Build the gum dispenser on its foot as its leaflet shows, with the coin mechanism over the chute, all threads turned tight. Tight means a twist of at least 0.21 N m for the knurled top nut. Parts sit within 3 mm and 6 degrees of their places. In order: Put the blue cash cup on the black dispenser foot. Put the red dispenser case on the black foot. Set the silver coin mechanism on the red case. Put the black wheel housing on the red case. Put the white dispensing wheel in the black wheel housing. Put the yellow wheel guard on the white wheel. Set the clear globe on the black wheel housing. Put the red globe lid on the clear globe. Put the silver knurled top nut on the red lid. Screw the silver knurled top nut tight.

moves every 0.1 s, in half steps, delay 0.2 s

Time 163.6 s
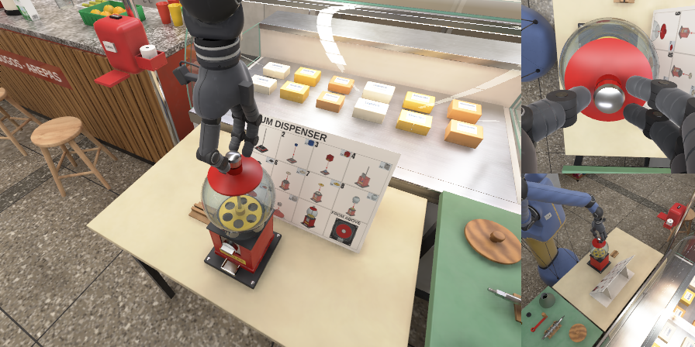C548 R486584341499600499546501589033t500471677i515527678m485527678e537450250

R499498498t500503500i500497500m500497500e513510508
R499498498500502500500t500505500i500495500m500494500e521516512
R499498498500504500500t500505500i500495500e523518513
Rt500505500i500495500m500494500e522518514
R497498499500504500500t500499500i500495500m500494500e522520514
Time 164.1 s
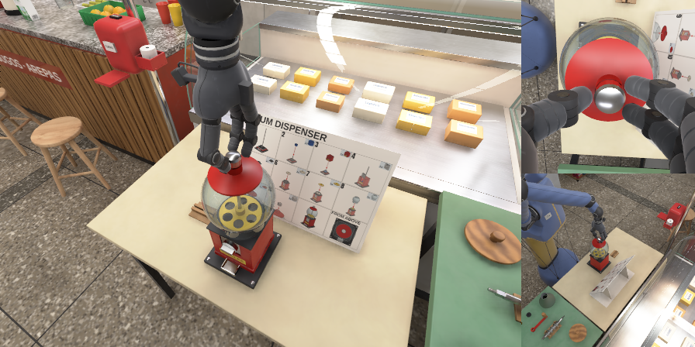C548 R486584341500600499545501589030t500473677i515525678m485526678e539451251

R497498499499510498500t500502499i500499499m500499499e527524516
R496498499499536498500t500506498i500497498m500497498e555550532
R496498499500566500500t500510497i500495498m500494498e561556536
R499500498500586500500t500511497i500493498m500491497
R497498499499594498500
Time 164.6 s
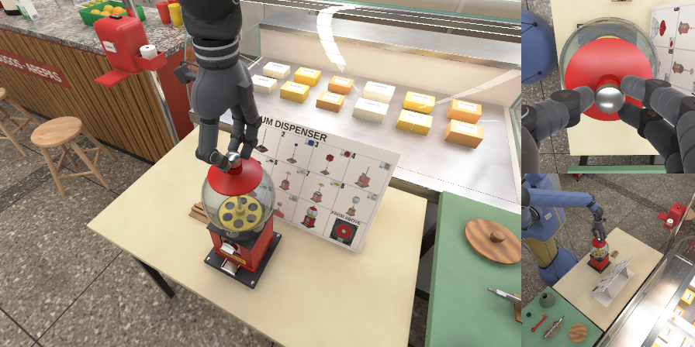C548 R486584341500600499557501582024t500475677i515521678m485522679e547458255

R497498499499598498500
R497498499500598500500e519522513
R497498499502598499500
R497498499502598499500
R497498499500598500500e515522514
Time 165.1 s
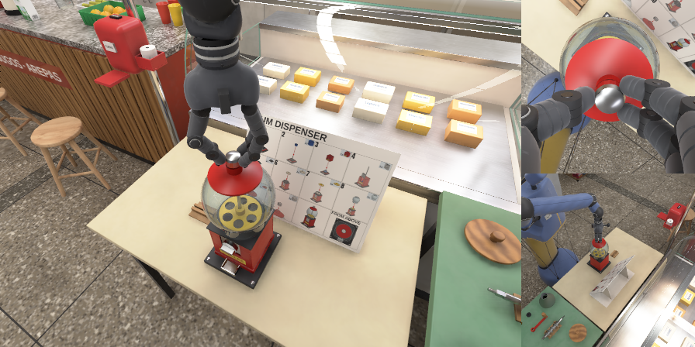C548 R486584342499600499600501509021t500476677i515520678m485520678e555466260

R499498498500598500500
R499498498499596498500
R497498499500596500500e508514510
R497498499500592500500e501504504
R497498497500588500500
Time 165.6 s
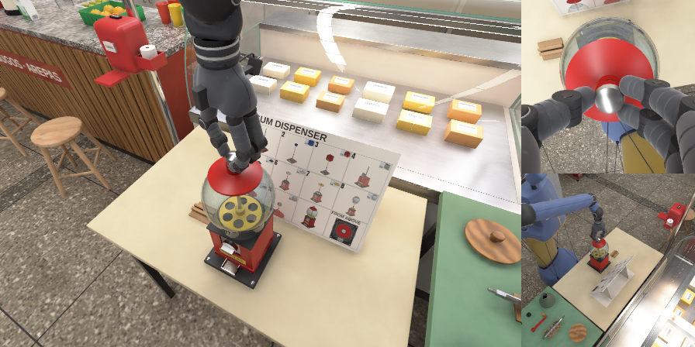C548 R486584342500600500568500427021t500476677i515520678m485520678e560472263

R497498497500590500500e510516511
R499498496500594500500
R499498496498596501500
R497498497498598501500e511522513
R497498497500598500500
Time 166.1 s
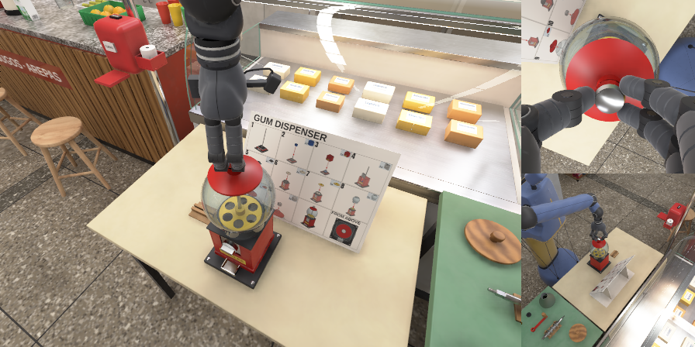C548 R486584342500600500488500401021t500476677i515520678m485520678e562474264

R497498497500598500500e510520511
R497498497500598500500
R497498497500598500500e508520512
R497498497500598500500
R497498497500596500500e510520511
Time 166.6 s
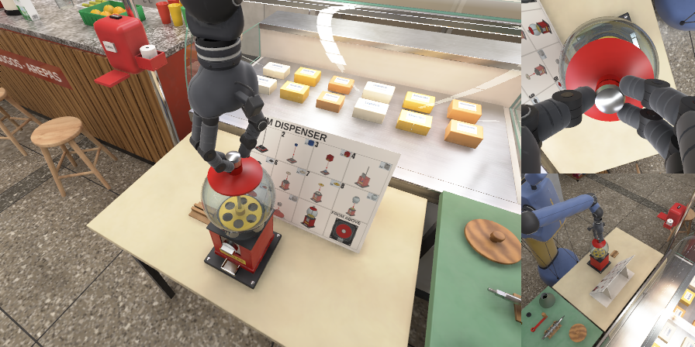C548 R486584342500600500414500449021t500476677i515520678m485520678e565479267

R497498499500592500500
R497498497500592500500e509514508
R496498499501590502500e497490492
R496498499501588502500e497488491
R497498497500588500500
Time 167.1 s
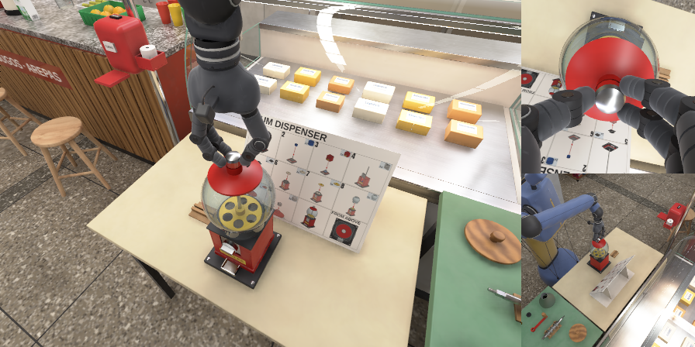C548 R486584342500600500404500527021t500476677i515520678m485521678e567483269

R497498499500590500500e509516508
R496498499501596502500
R496498499501596502500e501500497
R497498499500592500500e493484492
R496496499502576499500
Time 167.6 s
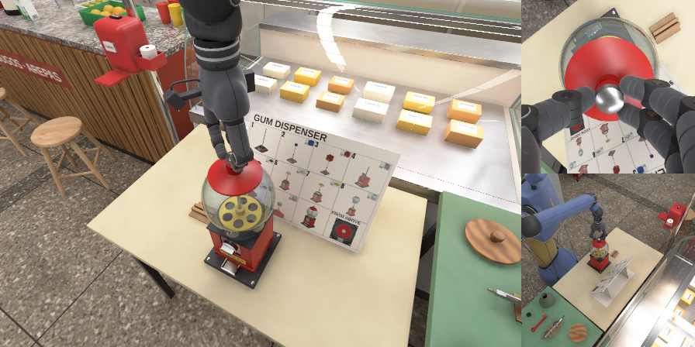C548 R486584342500600500456500590021t500476677i515520678m485520678e567483269

R497498499502542499500
hold
hold
R497498499500498500500t500509497i500495498m500494498e496492493
R498498501500490500500t500504498i500498499m500497499e489476485
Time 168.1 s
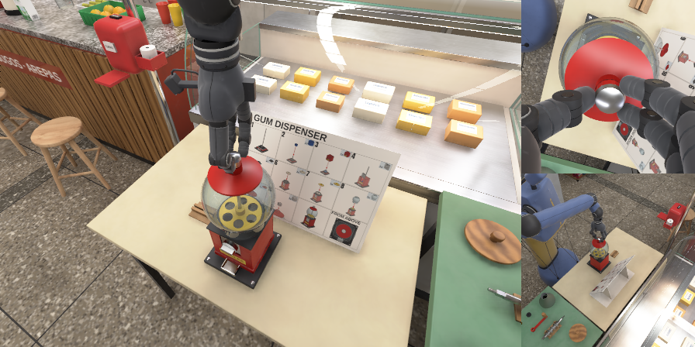C548 R486584341500600500518500598021t500476677i515520678m485520678e566482268

R498496501500462500500t500499500i500501500m500501500e483470482
R497496499502432499500t500498500i500502500m500502500
R497498499502414499500t500498500i500503500m500504500e492482488
R499498498500404500500t500497500i500504500m500504500
R499496498499404498500t500497500i500504500m500504500e489482491
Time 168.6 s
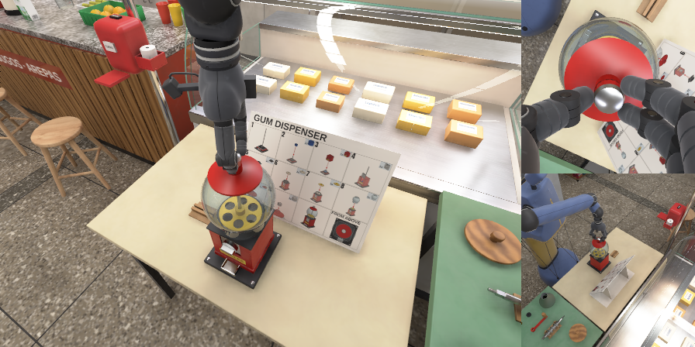C548 R486584342500600500491500600025t500474677i515522678m485522678e563476265

R497496499500408500500t500498500
R497496499500410500500i500502500
R497498499500410500500m500501500
R497498499500404500500t500501500
R497498499500402500500
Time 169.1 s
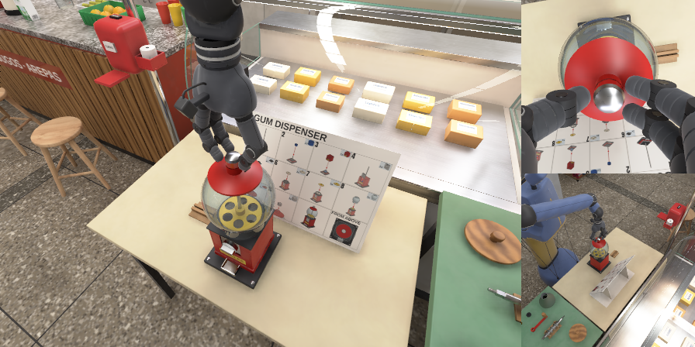C548 R486584342500600500418500557033t500471677i515526678m485526678e560472263

R497498499502404499500e487484492
R496496499502402499500
R497496499499402498500e482482491
R497498499499402498500
R497498499500402500500e483482489
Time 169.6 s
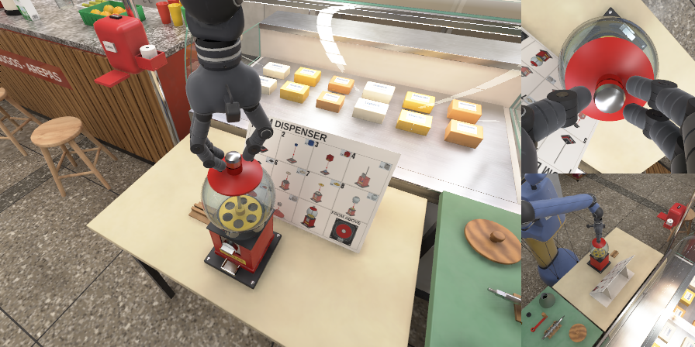C548 R486584342499600500404499471032t500472677i515527678m485527678e557468261

R496498499500402500500
R497496499502402499500e482480489
R497496499502402499500
R495496498500402500500e482482489
R495498498500402500500
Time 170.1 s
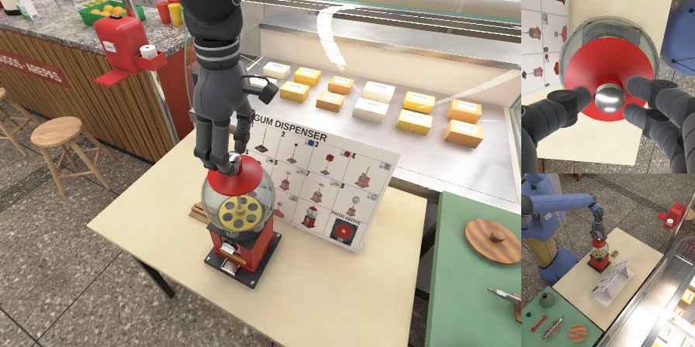C548 R486584342500600500466500406032t500472677i515527678m485527678e551462258

R497498499500404500500e478482491
R497498499500404500500
R496496499500402500500
R497498497500402500500e475480489
R497496497502402499500
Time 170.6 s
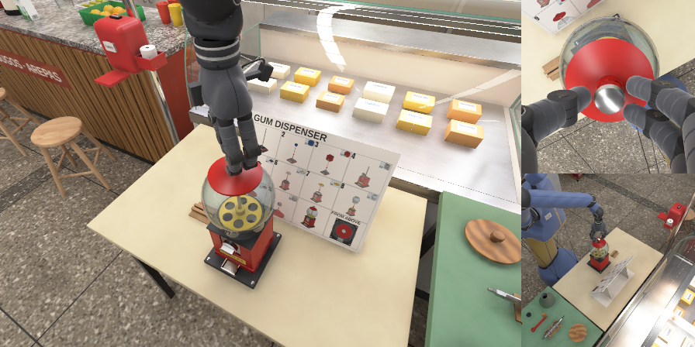C548 R486584342500600499555500416032t500472677i515527678m485527678e545456254

R497496497502402499500
R499498496500404500500e473482490
R497498499500402500500
R497498499500400500500
R497496497500402500500e471484489
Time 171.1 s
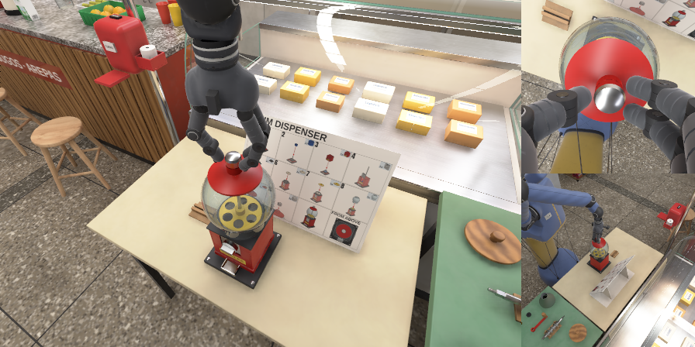C548 R486584342500600499600500492032t500472677i515527678m485527678e538450251

R499496496500402500500
R499498496500404500500
R499498498500410500500
R497498499500442500500
R497498499500478500500
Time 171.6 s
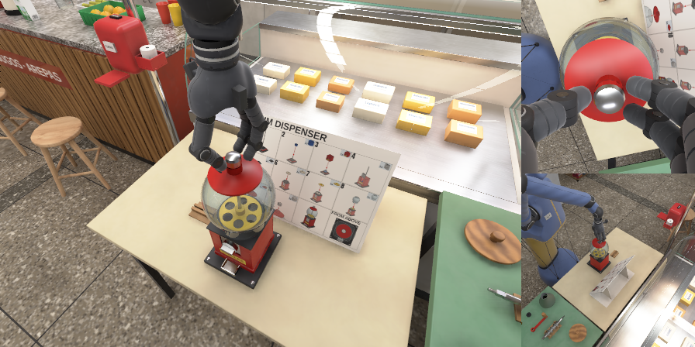C548 R486584341500600499566501575032t500472677i515527678m485527678e529445247

hold
hold
R497496497t500504500i500497500m500497500e513508506
R494496496501502497500t500506500i500495500m500495500e520512510
R497498497501504497500t500506500m500495500e523514513
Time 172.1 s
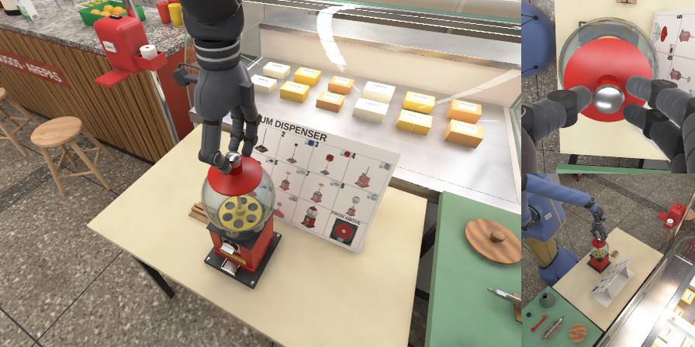C548 R486584341499600499545501590032t500472677i515527678m485527678e527444247

R497498499500504500500t500501500i500495500m500495500e523514513
R497498499500504500500i500495500m500499500e523516513
R497498499500510500500t500504499i500499500m500499500e531522517
R495500498500536500500t500509498i500498499m500497499e566546532
R497500497500566500500t500512496i500496498m500494498e594572546
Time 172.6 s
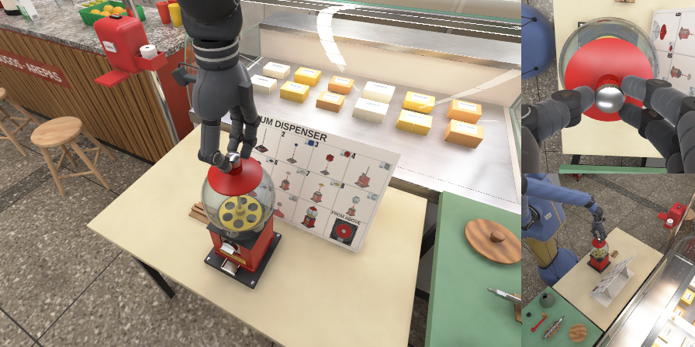C548 R486584341500600500547500588024t500475677i515522678m485522678e533447248

R500500500500586500500t500509497
R498498501500594500500i500494498m500492497
R496498499499598498500t500511496
R497498499500600500500i500494498
R499498498500598500500
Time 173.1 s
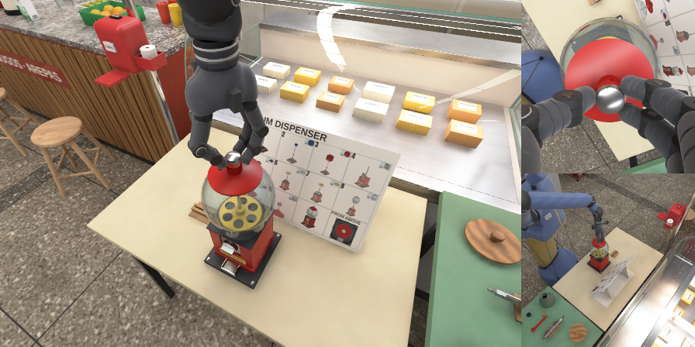C548 R485584341500600500589500546022t500477677i515521678m485522678e549459256

R499498498500598500500e520522514
R499498496500596500500
R499498496499596498500
R499498496499596498500e514522516
R499498496500598500500
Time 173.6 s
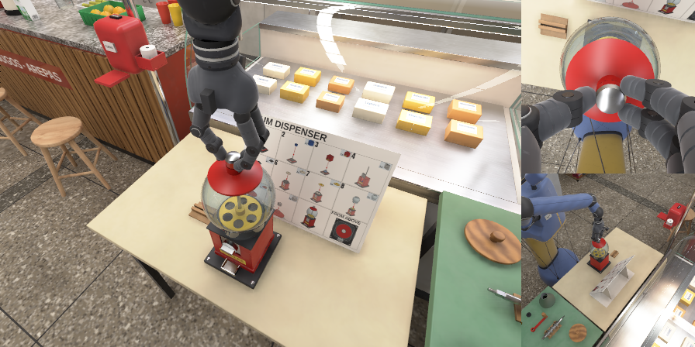C548 R485584342499600500590500457022t500477677i515521678m485521678e555466259

R498498494500598500500e517520511
R498498494500596500500
R496498495499592498500
R497498497500588500500e503508508
R496498495500588500500
